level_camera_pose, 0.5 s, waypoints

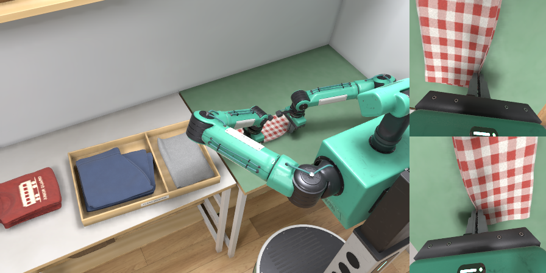R 454 1370 1205, -1 100 3, -45 -3 89, 3. L 251 1370 1101, -1 100 3, 44 3 -90, 3. Base. Camera 2166, 2 76 64, 100 -3 0
R614843551499600503455497589003 L563843525499600503544503410003 B500500500

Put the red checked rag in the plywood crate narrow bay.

R604806571500600501454500589001 L554807544501600500546499411005
